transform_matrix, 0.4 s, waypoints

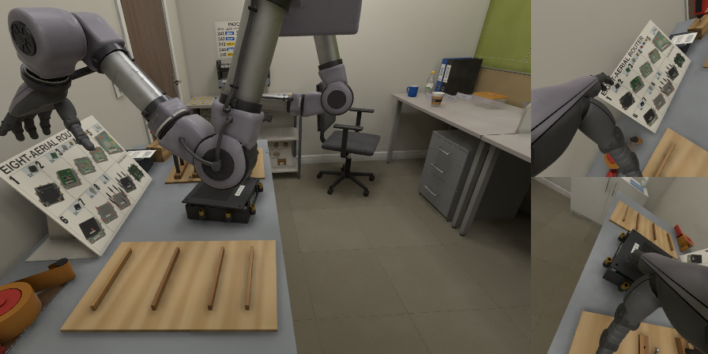R 210 -164 928, -8 -12 -99, 1 99 -12, 96, tips 16 -38 107, 29 132 104, 5 134 105, -19 133 102, -45 125 81. L 469 279 1172, 0 1 -100, -96 27 1, 96, tips 15 37 107, 29 -132 104, 5 -133 105, -19 -133 101, -45 -125 82. Base. Camera -40 703 1366, 20 -86 -47, -98 -21 -3
right matrix: -0.997 0.007 -0.077 0.210 0.016 0.993 -0.118 -0.164 0.075 -0.119 -0.990 0.928; gripper: 0.096; thumb: 0.016 -0.038 0.107; index: 0.029 0.132 0.104; middle: 0.005 0.134 0.105; ring: -0.019 0.133 0.102; little: -0.045 0.125 0.081
left matrix: -0.266 -0.964 -0.003 0.469 -0.964 0.266 0.007 0.279 -0.006 0.005 -1.000 1.172; gripper: 0.096; thumb: 0.015 0.037 0.107; index: 0.029 -0.132 0.104; middle: 0.005 -0.133 0.105; ring: -0.019 -0.133 0.101; little: -0.045 -0.125 0.082
base: 0.000 0.000 0.000

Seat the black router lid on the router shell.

right matrix: -0.997 0.006 -0.077 0.210 0.016 0.993 -0.118 -0.164 0.076 -0.119 -0.990 0.924; thumb: 0.016 -0.037 0.107; index: 0.029 0.133 0.104; little: -0.045 0.126 0.081
left matrix: -0.266 -0.964 -0.003 0.469 -0.964 0.266 0.006 0.278 -0.005 0.005 -1.000 1.172; thumb: 0.015 0.038 0.107
base: 0.000 0.000 -0.001
